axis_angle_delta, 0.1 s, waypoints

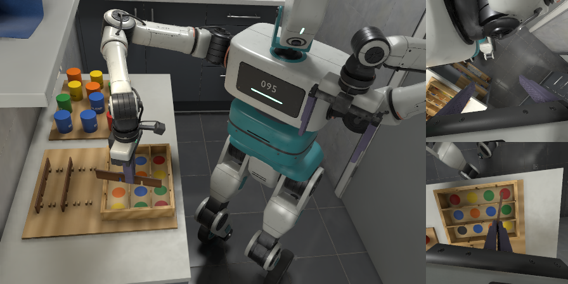R 477 -211 107, 0 0 -100, 87 50 0, 4. L 217 215 333, 0 0 -100, 0 100 0, 128. Base. Camera 933 326 911, -62 -38 -68, -59 80 9

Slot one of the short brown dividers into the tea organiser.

right position: -0.8 1.9 -0.8; rotation: 0.00 0.00 1.00 11.5; gripper: 0.0
left position: 0.0 0.0 0.0
base: -0.1 0.0 0.0
